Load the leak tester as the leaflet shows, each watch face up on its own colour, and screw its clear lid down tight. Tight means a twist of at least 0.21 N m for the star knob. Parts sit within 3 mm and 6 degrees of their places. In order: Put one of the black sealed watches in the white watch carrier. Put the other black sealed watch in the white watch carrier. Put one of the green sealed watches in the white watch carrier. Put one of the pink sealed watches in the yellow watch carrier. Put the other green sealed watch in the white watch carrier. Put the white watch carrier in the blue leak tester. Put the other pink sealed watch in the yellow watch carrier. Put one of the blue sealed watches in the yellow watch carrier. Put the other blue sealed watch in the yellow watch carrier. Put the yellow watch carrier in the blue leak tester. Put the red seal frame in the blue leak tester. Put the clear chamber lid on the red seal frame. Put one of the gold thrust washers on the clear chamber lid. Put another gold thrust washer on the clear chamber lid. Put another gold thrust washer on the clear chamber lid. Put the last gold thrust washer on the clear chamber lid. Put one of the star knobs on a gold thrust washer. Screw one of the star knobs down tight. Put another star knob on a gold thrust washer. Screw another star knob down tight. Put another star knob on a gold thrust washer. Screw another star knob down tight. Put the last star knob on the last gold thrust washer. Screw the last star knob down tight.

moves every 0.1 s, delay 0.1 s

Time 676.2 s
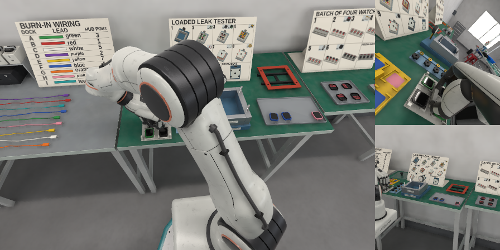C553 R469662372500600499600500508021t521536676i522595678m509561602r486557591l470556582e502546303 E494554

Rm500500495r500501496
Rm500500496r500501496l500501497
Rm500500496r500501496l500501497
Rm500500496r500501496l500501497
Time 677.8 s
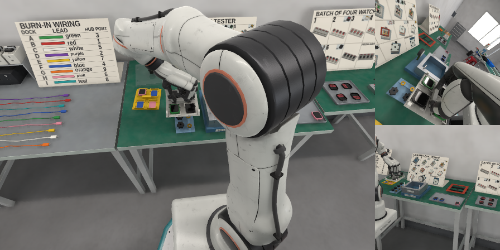C553 R505629381499600499600501509022t521536676i521595677m509563590r485560580l469560572e527533289 E494554

R565493515
R565498515
R561504514500500498500
R553509511
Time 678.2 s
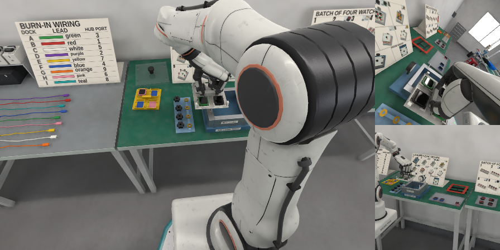C553 R529627387499600499600501509022t521536676i521595677m509563590r485560580l469560572e532532286 E494554

R537517508
R519525503
R506524501
R501517500
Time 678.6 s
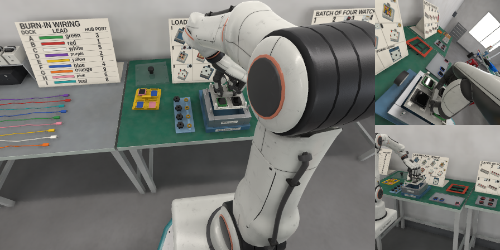C553 R546634390499600498600501509022t521536676i521595677m509563590r485560580l469560572e534532289 E494554

R500508499
hold
hold
hold
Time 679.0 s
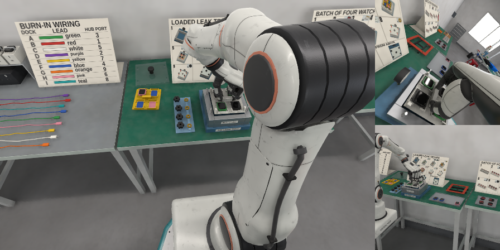C553 R546639390500600499600500509022t521536676i521595677m509563590r485560580l469560572e534533291 E494554

hold
hold
hold
R500499500
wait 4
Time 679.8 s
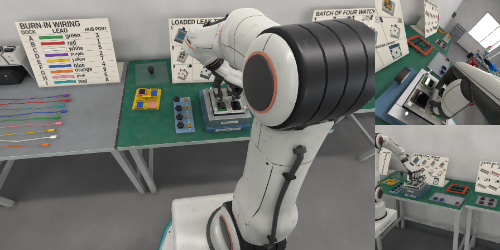C553 R546639391501600499600500509022t521536676i521595677m509563590r485560580l469560572e534533291 E494554

hold
Rt501524494m500501499r500501499
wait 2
R500499499499499502500
R500501499497499504500
